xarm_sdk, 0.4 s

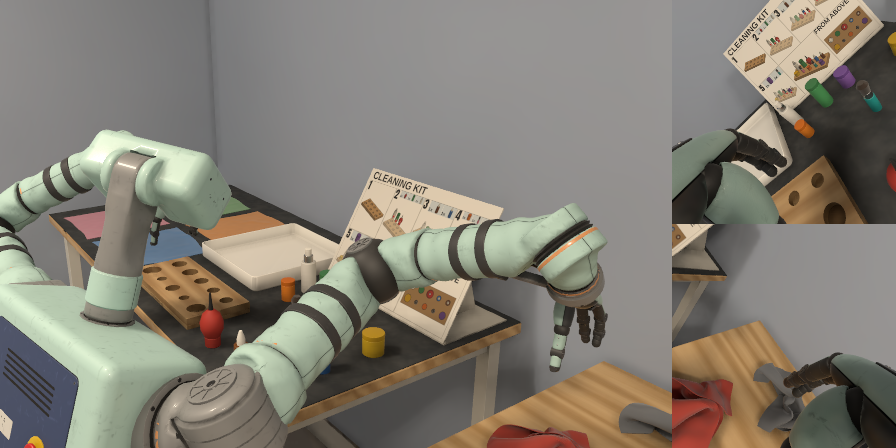R 528 -439 1033, 0 0 -100, 100 0 0, 81, tips 13 -10 103, 18 89 104, 3 90 105. L 435 348 1020, 0 0 -100, -100 2 0, 77, tips 13 6 104, 18 -84 105, 3 -85 105. Base. Camera -238 -751 1461, 68 66 -32, 70 -72 0
right.set_servo_cartesian([527.9, -438.8, 1032.8, -179.9, 0.2, 90.0])
right.set_gripper_position(850)
right.move_thumb(12.6, -10.3, 103.3)
right.move_index(17.8, 89.0, 104.3)
right.move_middle(3.4, 89.6, 105.3)
left.set_servo_cartesian([435.1, 348.0, 1019.8, 179.8, -0.1, -91.3])
left.set_gripper_position(816)
left.move_thumb(12.9, 5.7, 104.3)
left.move_index(17.8, -83.9, 105.4)
left.move_middle(3.5, -84.7, 105.2)
base.move(0.0, 0.0, 0.0)

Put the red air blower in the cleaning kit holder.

right.set_servo_cartesian([527.1, -438.8, 1032.6, -180.0, 0.1, 90.0])
left.set_servo_cartesian([443.8, 299.8, 996.1, 180.1, -0.2, -99.2])
left.set_gripper_position(681)
left.move_thumb(12.8, -5.1, 106.0)
left.move_index(17.7, -77.3, 106.2)
left.move_middle(3.5, -80.9, 105.2)
